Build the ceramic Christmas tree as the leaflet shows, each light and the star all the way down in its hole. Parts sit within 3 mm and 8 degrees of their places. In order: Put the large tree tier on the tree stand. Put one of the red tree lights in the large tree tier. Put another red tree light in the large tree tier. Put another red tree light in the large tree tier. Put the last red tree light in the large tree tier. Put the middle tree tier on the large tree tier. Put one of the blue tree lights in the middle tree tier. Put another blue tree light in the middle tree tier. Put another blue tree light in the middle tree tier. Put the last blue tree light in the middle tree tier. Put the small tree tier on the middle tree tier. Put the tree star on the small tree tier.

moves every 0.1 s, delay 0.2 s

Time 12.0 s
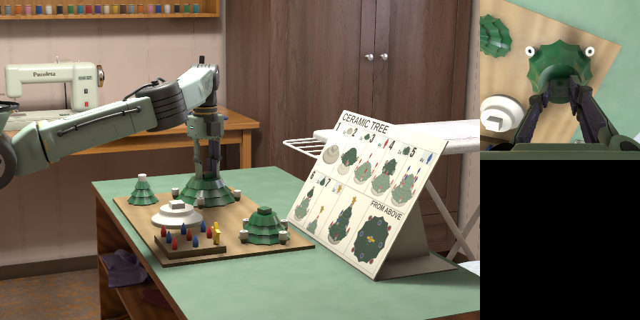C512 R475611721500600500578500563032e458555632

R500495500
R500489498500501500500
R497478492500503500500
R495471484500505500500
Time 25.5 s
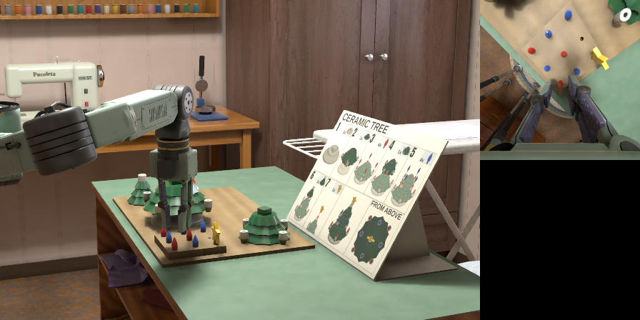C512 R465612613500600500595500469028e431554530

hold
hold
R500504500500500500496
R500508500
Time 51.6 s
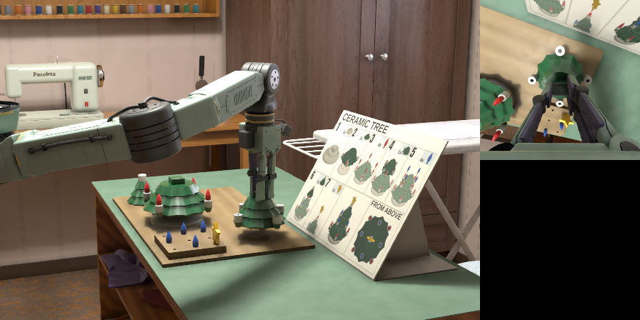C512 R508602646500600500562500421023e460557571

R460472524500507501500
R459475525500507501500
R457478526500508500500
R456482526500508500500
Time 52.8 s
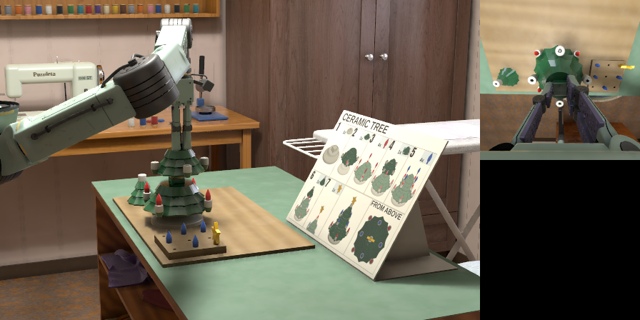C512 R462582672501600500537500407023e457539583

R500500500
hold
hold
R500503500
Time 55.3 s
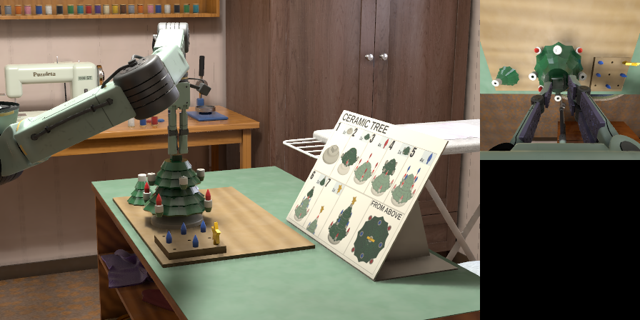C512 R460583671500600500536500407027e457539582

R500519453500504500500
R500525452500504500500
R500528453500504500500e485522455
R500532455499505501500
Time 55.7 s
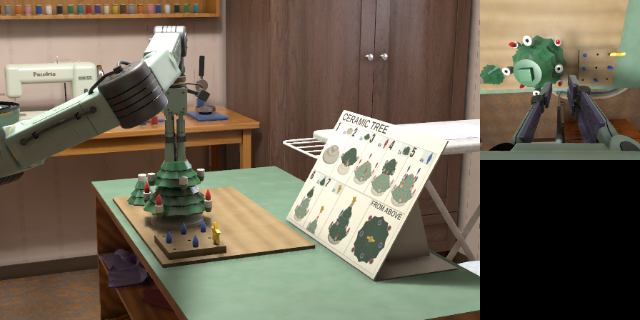C512 R461586654500600500531500405027e453542565

R500533458499505501500
R500533463499504500500
R499530469500503500500
R499526475500503500500
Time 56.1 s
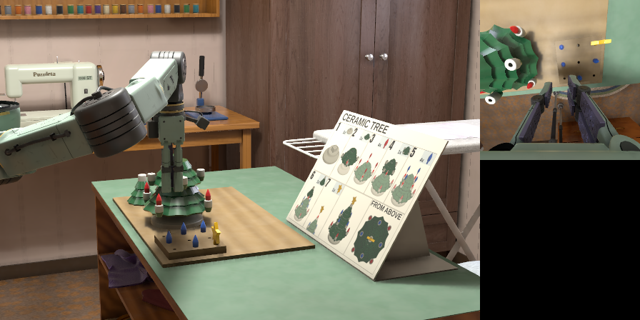C512 R461599635500600500524500403027e446551547

R500522481
R500515489499501500500
R500510494
R500504497
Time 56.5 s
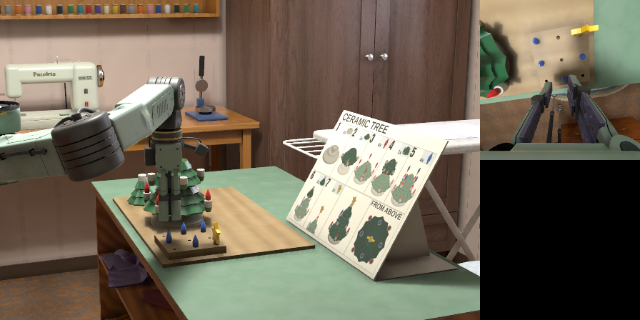C512 R461610624500600501521501402027e440558537

R500501499500501500500
hold
hold
R500506500500500500496
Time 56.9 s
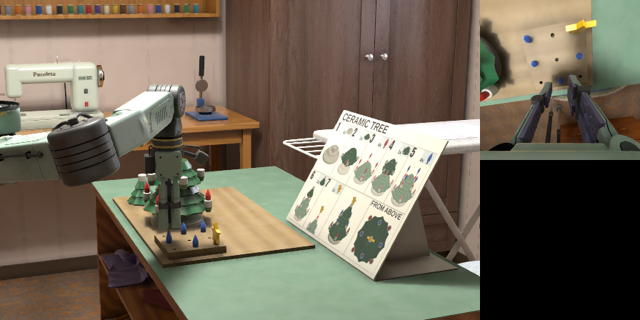C512 R461613623500600500520500402027e439559535

R499513500
R499517499
R500518500
R500515500
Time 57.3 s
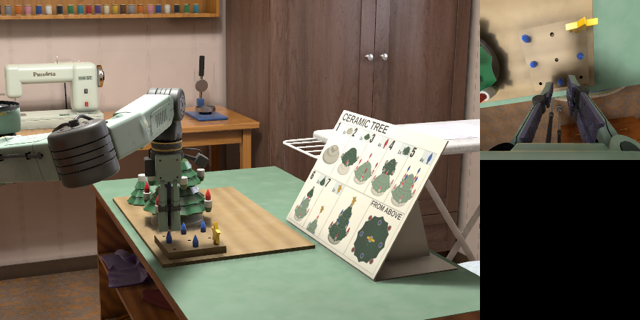C512 R461615623500600500519500402023e439560535

R499510500
R500504500
hold
hold
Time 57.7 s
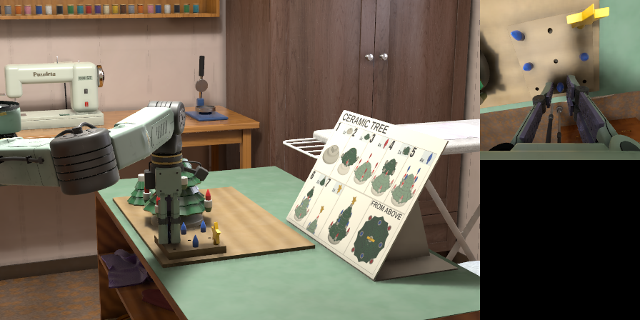C512 R461622623500600500519500402023e439563535

R500500500500500500476
hold
hold
hold
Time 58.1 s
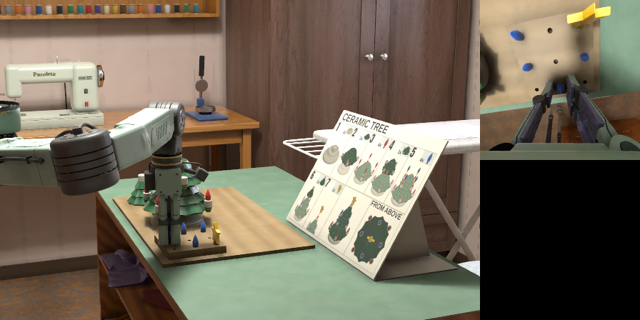C512 R461622623500600500519500402022e439563535

hold
hold
hold
hold
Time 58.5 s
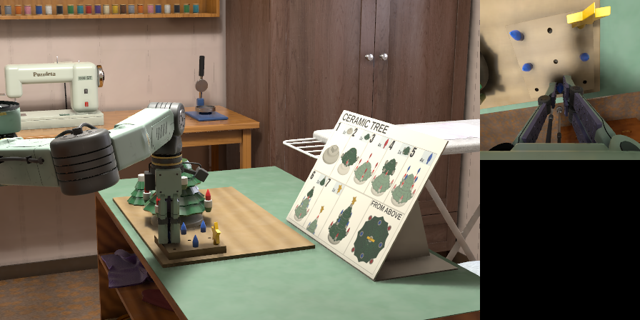C512 R461622623500600500519500402010e439563535

R500499500
R500494500
R500488501
R499480504
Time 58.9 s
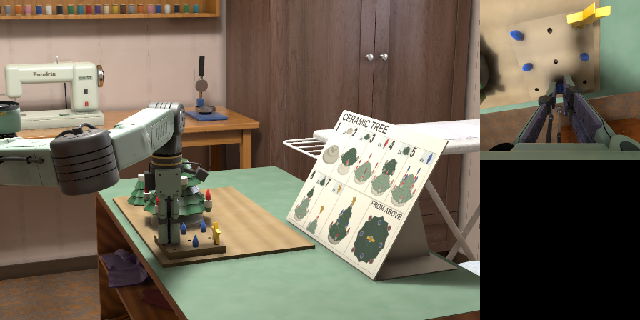C512 R461622623500600500519500402010e439563535

R497474510500502500500
R493469522500504500500e513483518
R490466533500505500500
R488466541500506501500
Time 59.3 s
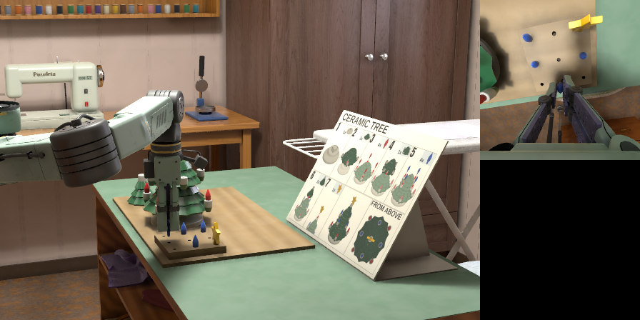C512 R460614624500600500518500402010e440559537

R487468544500506501500
R486470546500506500500
R486473545500506500500
R487476545501505500500e515482543
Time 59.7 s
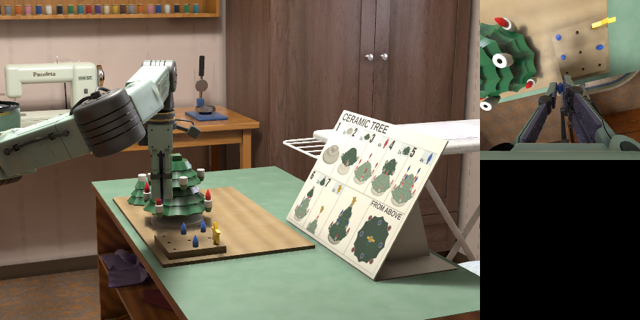C512 R455600640500600500510500401010e448548551

R488481541501505500500e518498541
R490486535501504500500e516503536
R492492527500503500500
R495496519500502500500
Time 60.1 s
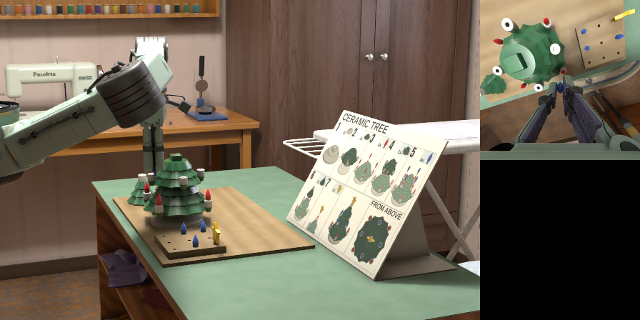C512 R449590658500600500502500400010e454541569

R496498512
R499499505501501500500
hold
R500500500
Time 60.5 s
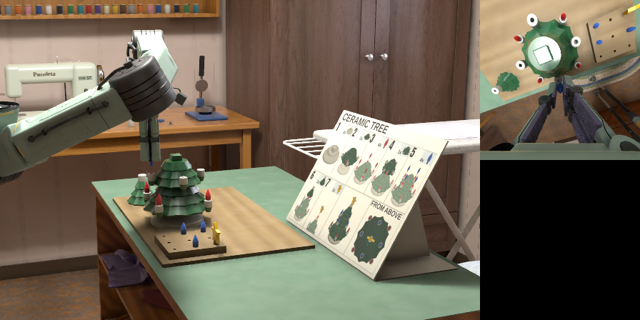C512 R447587667500600499499499400010e456539579

hold
R500501500
R500505500
R500509500
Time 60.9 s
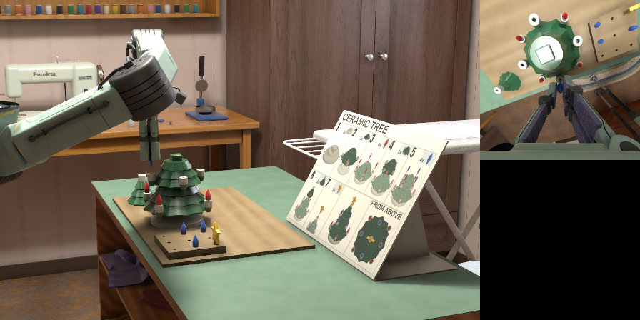C512 R446587668500600500498500400010e456539579

R500510500
R500510500
R500510500
R500510500
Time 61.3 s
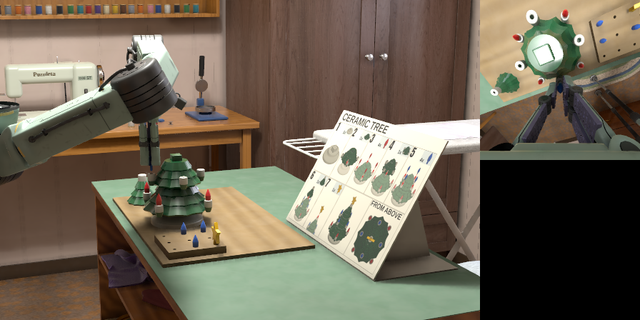C512 R446591668500600500498500400010e457540579

R500509500
R500507500
hold
hold
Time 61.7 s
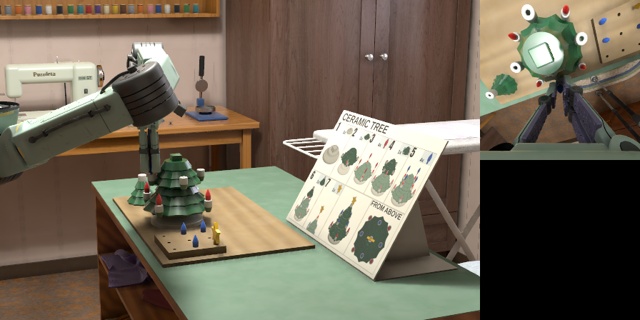C512 R446595668500600500499500400010e458542578

hold
R500500500500500500510
R500500500500500500509
hold
hold
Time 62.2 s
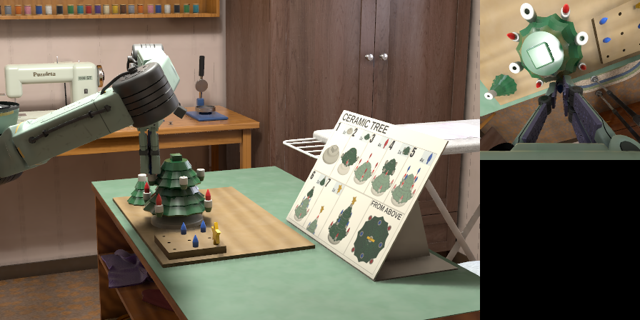C512 R446595668500600500498500400010e458542578

hold
hold
R500497500
R500492500
R500485500
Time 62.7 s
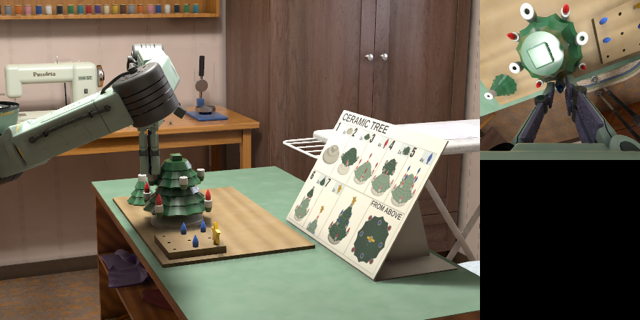C512 R446595668500600500498500400019e458542578

R501479499500499500500
R506477495500498500509
R515480487500496500500
R525489478500493500500
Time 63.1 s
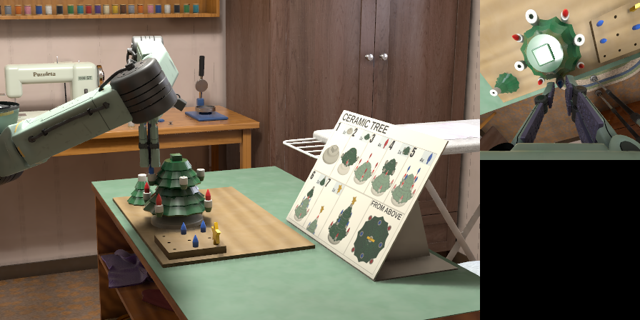C512 R447588667500600500499500400019e456539578

R533499470500492500500e499517475
R537510468500491500500
R537519468499491500500
R534528471499491500500
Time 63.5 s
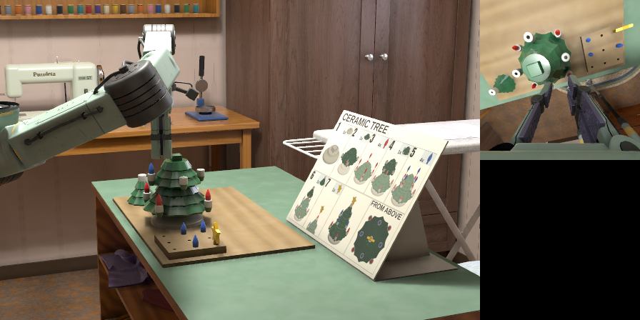C512 R456584660500600501507501400028e455542571

R531534473500491499500
R525537478500491499500e493512480
R519537483499492499500e493506484
R514533488499493499500e496509488
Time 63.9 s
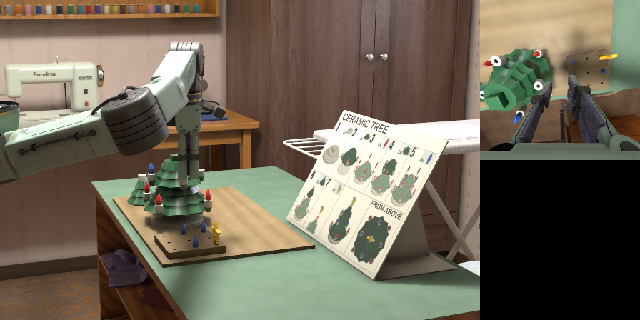C512 R471595647500600501521501402028e455553560

R509528491500495500500
R506521494500496500500
R504513497
R502507499
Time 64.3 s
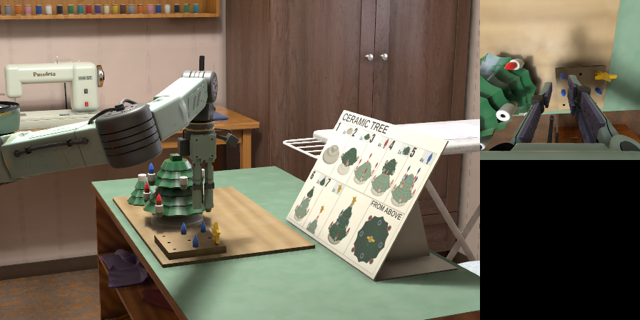C512 R477609642500600500531500405028e453557555

hold
R500500500500499500500
hold
hold
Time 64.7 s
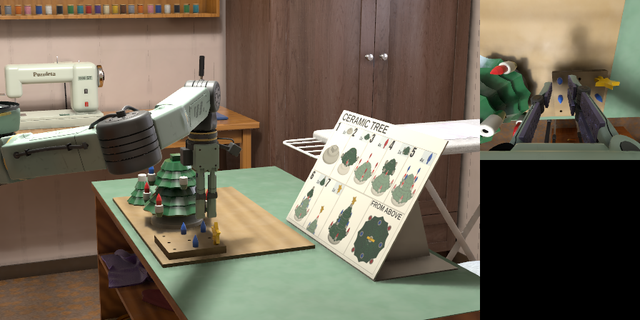C512 R478613641500600500532500405028e454559555

R499504500500500500496
R499508500
R499513500
R499517500
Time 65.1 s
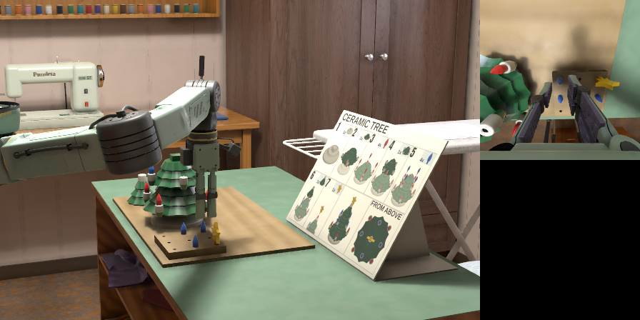C512 R478614641500600500533500406027e454560555

R500516500
R500512500
R500508500
R500505500
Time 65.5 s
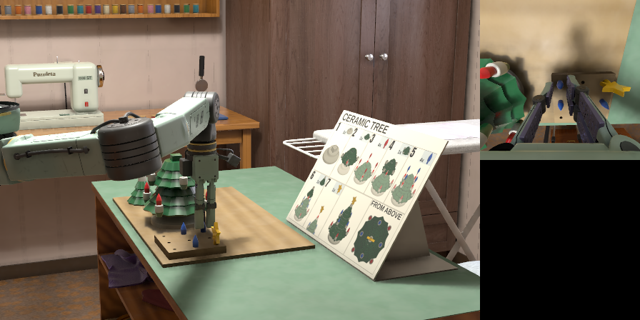C512 R478619641500600500533500406024e454562554

R500503500
hold
hold
R500500500500500500476
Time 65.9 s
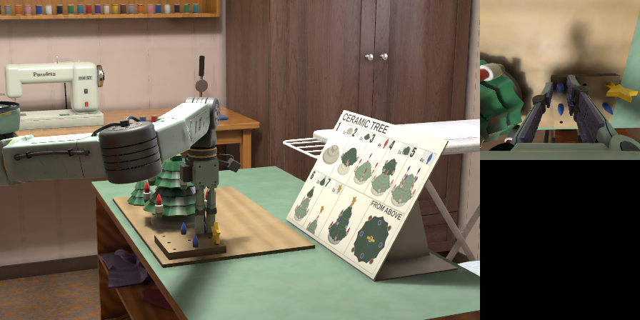C512 R478622641500600500533500406024e454564554

hold
hold
hold
hold
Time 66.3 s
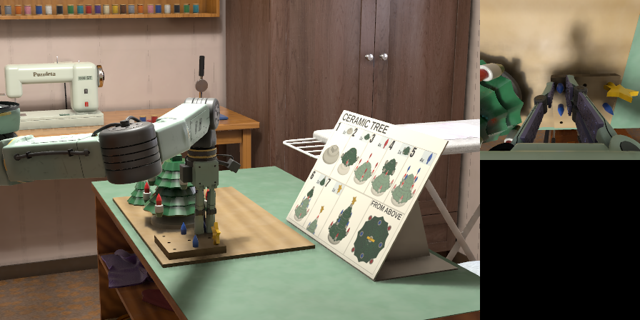C512 R478622641500600500533500406017e454564554

hold
hold
hold
R500499500
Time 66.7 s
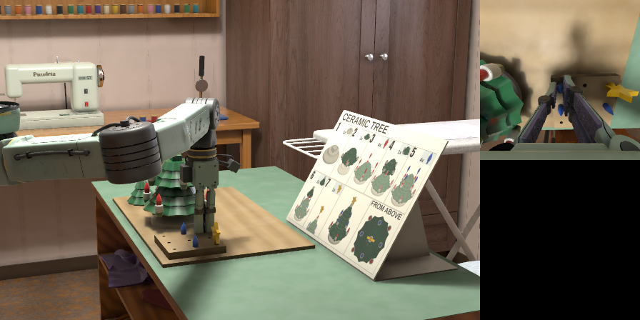C512 R478622641500600500533500406010e454564554

R500495500
R500489500
R500481502500499500500
R499475506500496500500
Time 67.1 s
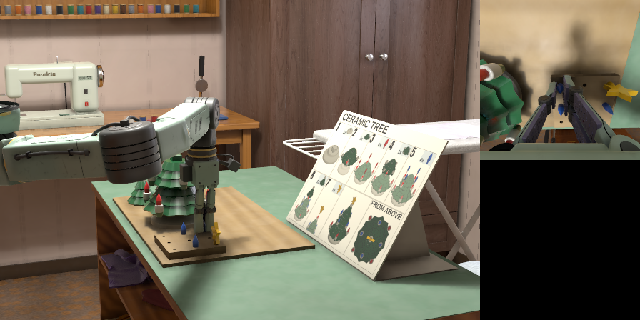C512 R478621641500600500533500406010e454563554

R499469516500492500500
R498464525500490500500
R497464531500488500500
R497464535500487500500
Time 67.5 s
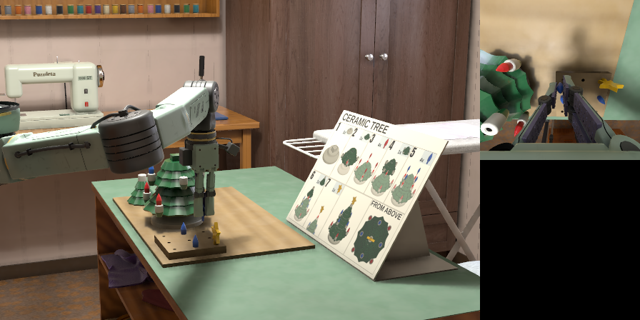C512 R478611644500600500539500408010e455558557

R497466538500488500500
R497468540500488500500
R497474539500489500500
R498480536501490500500
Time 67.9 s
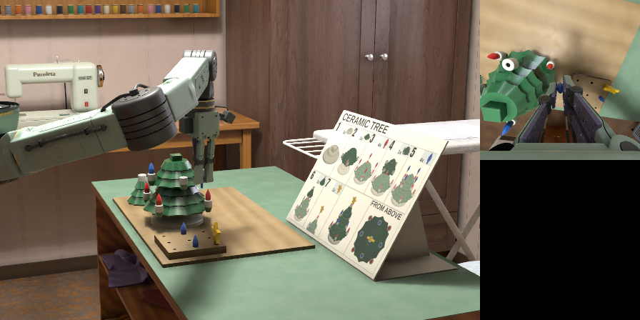C512 R476596658500600500554500416010e459551571

R498489530501492500500e506499530
R498495524500493500500
R499500517500495499500
R500501511
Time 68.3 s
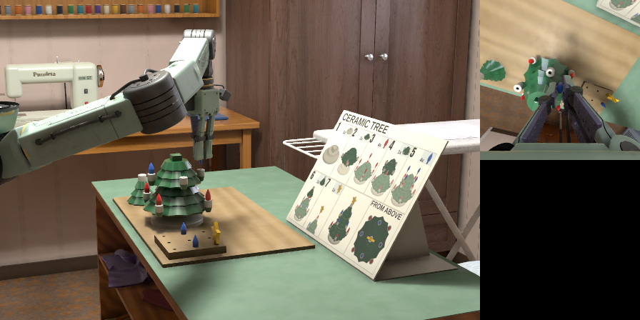C512 R475587673500600500566500425010e461547586

R500501505501499500500
R500501501
hold
hold
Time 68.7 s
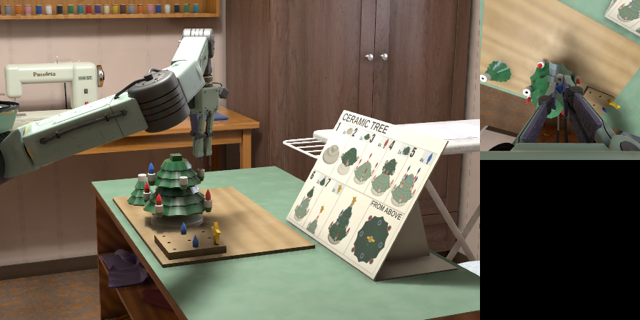C512 R474587678500600500569500428010e462547592

R500504500
R500508501
R500511501
R500511500
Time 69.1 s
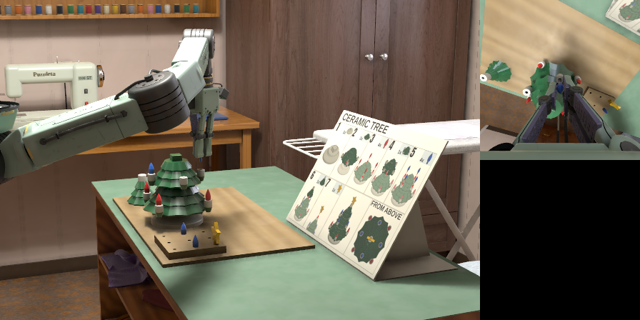C512 R474588678500600500570500428010e462548591

R500510500
R500509500
R500508500
R500507500
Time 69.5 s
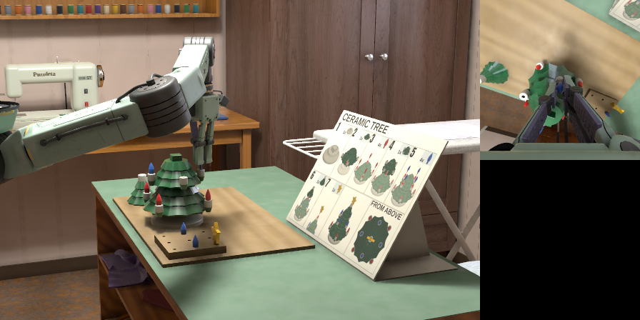C512 R474592678500600500569500428010e463550591

R500504500
hold
hold
R500500500500500500510
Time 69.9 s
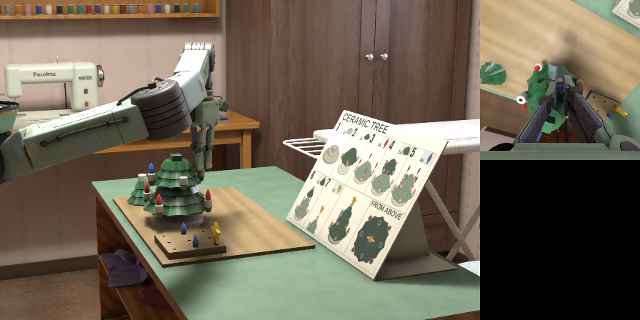C512 R474595679500600500570500428010e463551590

R500500500500500500509
hold
hold
R500499500
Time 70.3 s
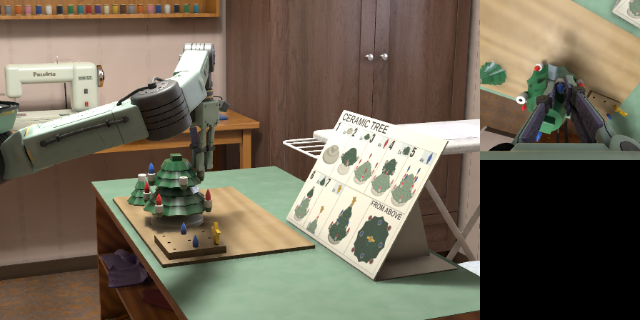C512 R474595678500600500570500428019e463551590

R500494500
R500489500
R500482499
R499477497500499500509
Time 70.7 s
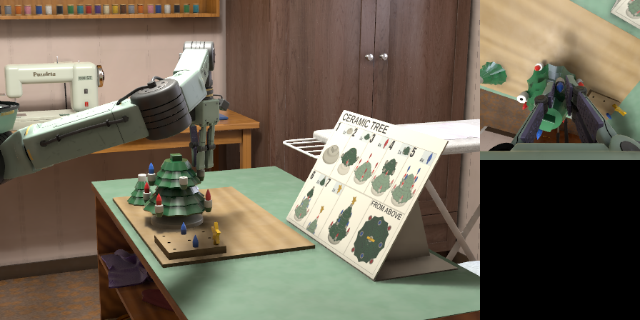C512 R474594678500600500569500428019e463551590

R497478486500497500500
R495483474500494500500
R493494460499492500500
R492504453499492500500
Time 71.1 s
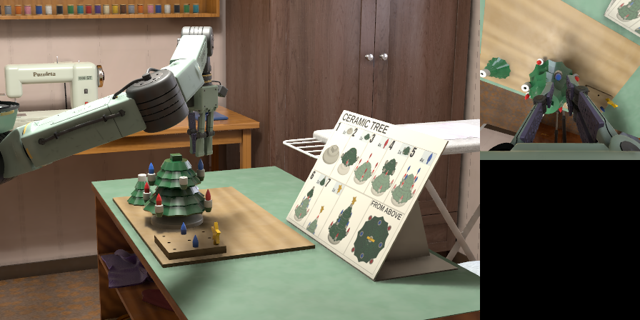C512 R473584673500600501573500431028e461546586

R492515451500491500500e487507450
R492523453500491501500e483505451
R492531459499491501500
R493536464499491501500
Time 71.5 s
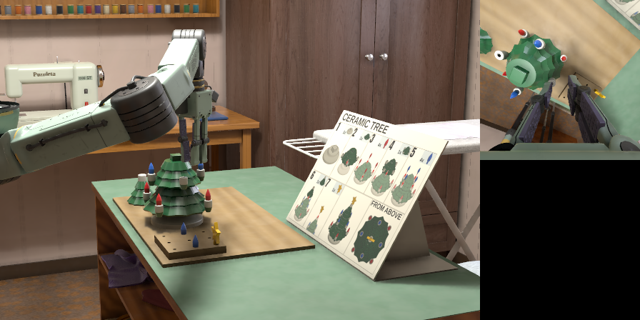C512 R471588655501600501580500440028e458548571

R495537471500492500500
R496535478500493500500
R497531484500494500500
R498525489500495501500
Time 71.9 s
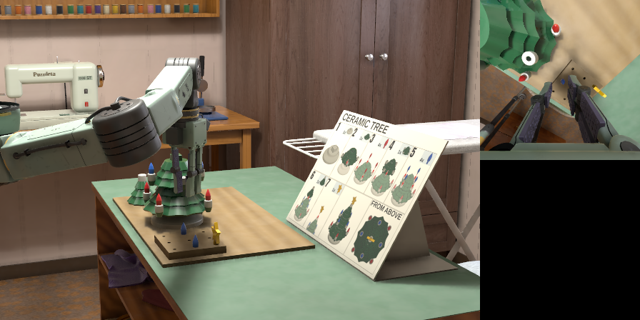C512 R468604640501600500587500451028e452558553

R499517493499497500500
R499510496499498500500
R500505499500499500500
hold
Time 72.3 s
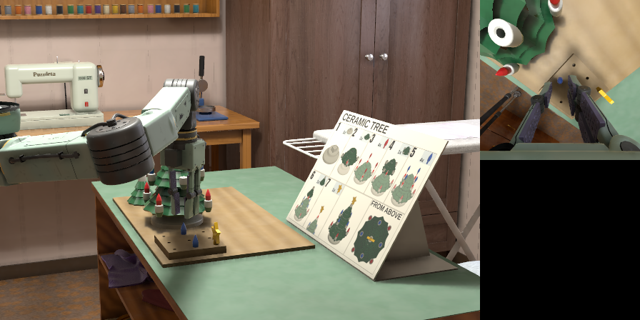C512 R468612637500600500590500456028e451562549

hold
hold
R499506499500500500496
R499513499
R499518500
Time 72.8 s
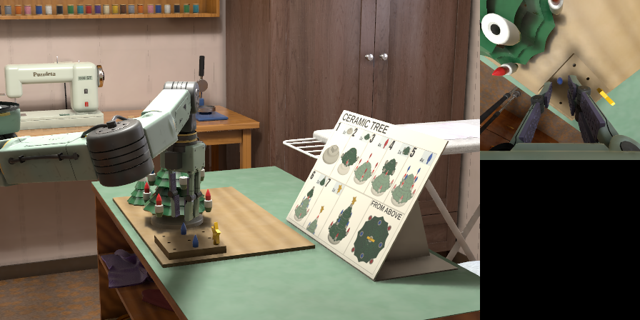C512 R468613637500600500590500456028e451563549

R500518500
R500515500
R500510500
hold
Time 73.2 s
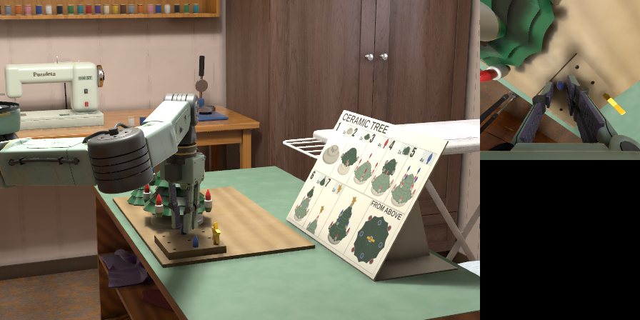C512 R467620637500600500590500456024e451566548

hold
hold
R500500500500500500476
hold
hold
